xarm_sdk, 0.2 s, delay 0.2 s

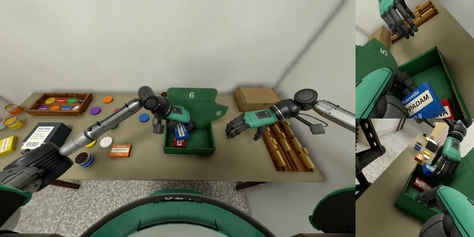R 341 -269 907, -14 15 -98, 5 99 14, 96, tips 15 -12 123, 21 106 124, 4 106 125, -12 107 122, -28 105 102. L 381 -12 899, 0 2 -100, -20 98 2, 51, tips 15 -13 125, 21 -80 126, 4 -79 126, -12 -79 121, -28 -75 109. Base. Head 0 49. Camera 108 0 1345, 60 0 -80, 0 -100 0
right.set_servo_cartesian([341.3, -268.9, 907.2, 171.9, -8.6, 178.3])
right.set_gripper_position(850)
right.move_thumb(14.8, -12.0, 123.0)
right.move_index(20.9, 105.5, 124.3)
right.move_middle(4.0, 106.5, 125.3)
right.move_ring(-12.4, 106.9, 121.7)
right.move_little(-27.9, 104.6, 102.1)
left.set_servo_cartesian([381.0, -12.4, 899.4, 179.1, 0.3, -168.5])
left.set_gripper_position(453)
left.move_thumb(15.2, -13.3, 124.6)
left.move_index(21.4, -79.7, 125.7)
left.move_middle(3.9, -79.2, 125.8)
left.move_ring(-12.3, -79.3, 121.5)
left.move_little(-28.0, -75.4, 109.1)
base.move(0.0, 0.0, 0.0)
head.move(0.0, 48.9)

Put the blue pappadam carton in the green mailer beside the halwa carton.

right.set_servo_cartesian([341.2, -268.9, 907.2, 171.8, -8.6, 178.2])
right.move_thumb(14.9, -11.7, 122.8)
right.move_index(20.8, 105.4, 124.6)
right.move_middle(4.4, 105.8, 125.5)
right.move_ring(-12.2, 107.0, 121.5)
right.move_little(-27.8, 104.7, 102.2)
left.set_servo_cartesian([381.4, -90.7, 901.9, 179.2, 0.4, -180.9])
left.set_gripper_position(321)
left.move_thumb(15.5, -25.0, 123.5)
left.move_index(21.2, -75.4, 125.4)
left.move_middle(4.1, -73.4, 125.2)
left.move_ring(-12.9, -77.9, 121.0)
left.move_little(-27.9, -75.3, 109.1)
head.move(-0.2, 48.9)
